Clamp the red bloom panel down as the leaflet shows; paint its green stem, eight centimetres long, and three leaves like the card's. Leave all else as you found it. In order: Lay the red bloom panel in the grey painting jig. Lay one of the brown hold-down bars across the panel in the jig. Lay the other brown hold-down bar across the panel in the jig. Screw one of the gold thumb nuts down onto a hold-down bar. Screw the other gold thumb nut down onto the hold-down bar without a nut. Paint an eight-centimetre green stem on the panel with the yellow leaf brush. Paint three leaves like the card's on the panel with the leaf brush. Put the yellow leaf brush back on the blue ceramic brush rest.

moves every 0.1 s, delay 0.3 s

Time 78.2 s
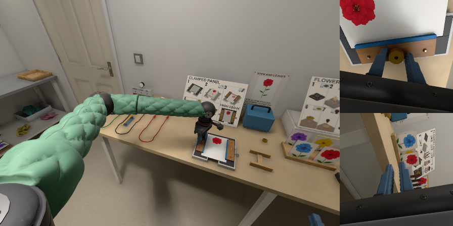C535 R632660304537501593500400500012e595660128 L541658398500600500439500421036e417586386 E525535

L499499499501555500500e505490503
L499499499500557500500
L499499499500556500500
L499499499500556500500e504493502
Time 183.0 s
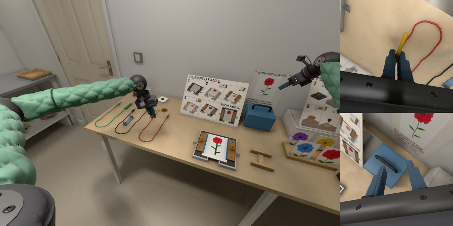C536 R657591438486580559589484543040e649594289 L469627417528596504405527516006e345573348 E525535

L446519535514504505500
L448522534514504505500
L450525533514504505500
L457528527512504504500
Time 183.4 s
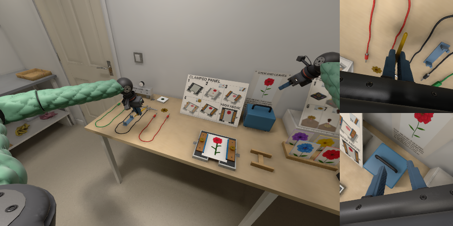C536 R657591438486580559589484543040e649594289 L445635433521596520405515527006e337570339 E525535

L469528520509503503500
L482526512506501502500
L493524505
L499517500501500500500e507508508
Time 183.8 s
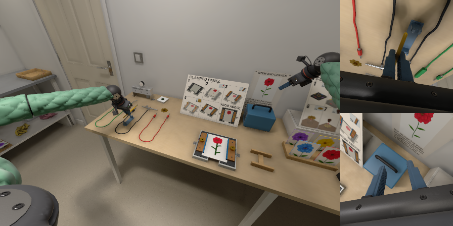C536 R657591438486580559589484543040e649594289 L426644446517592535406504534006e333569333 E525535

L501510499e508505510
L501503498
L501500498
hold
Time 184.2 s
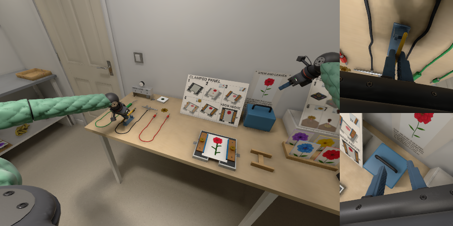C536 R657591438486580559589484543040e649594289 L419657450515590541407500536006e333571333 E525535

hold
hold
hold
hold
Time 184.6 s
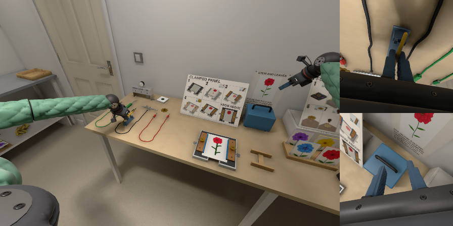C536 R657591438486580559589484543040e649594289 L419658450515590541407500536006e333570334 E525535

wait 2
L501499499
L501500499
L501502499
L501502499
L501502499
L501502499
